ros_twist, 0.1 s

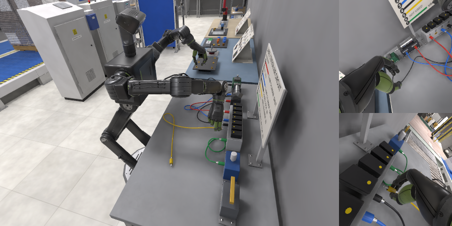R 525 -94 57, -1 0 -100, -1 -100 0, 10, tips 16 33 125, 23 59 126, 7 58 125, -10 43 56, -22 42 51. L 348 310 248, -1 0 -100, -100 -7 1, 24, tips 14 -27 124, 24 -67 125, 6 -67 126, -10 -40 66, -21 -40 59. Base. Camera 542 -861 749, -28 74 -61, 95 30 -8

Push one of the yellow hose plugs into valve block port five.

right_twist: {linear: {x: 0.065, y: 0.002, z: -0.001}, angular: {x: -0.02, y: 0.13, z: -0.60}}
right_gripper: {position: 0.000}
right_thumb: {thumb_x: 0.000, thumb_y: 0.000, thumb_z: 0.000}
right_index: {index_x: 0.000, index_y: 0.000, index_z: 0.000}
right_middle: {middle_x: 0.000, middle_y: 0.000, middle_z: 0.000}
right_ring: {ring_x: 0.000, ring_y: 0.000, ring_z: 0.000}
right_little: {little_x: 0.000, little_y: 0.000, little_z: 0.000}
left_twist: {linear: {x: 0.000, y: 0.000, z: 0.000}, angular: {x: 0.00, y: 0.00, z: 0.00}}
left_gripper: {position: 0.024}
left_thumb: {thumb_x: 0.000, thumb_y: 0.000, thumb_z: 0.000}
left_index: {index_x: 0.000, index_y: 0.000, index_z: 0.000}
left_middle: {middle_x: 0.000, middle_y: 0.000, middle_z: 0.000}
left_ring: {ring_x: 0.000, ring_y: 0.000, ring_z: 0.000}
left_little: {little_x: 0.000, little_y: 0.000, little_z: 0.000}
cmd_vel: {linear: {x: 0.000, y: 0.000}, angular: {z: 0.00}}
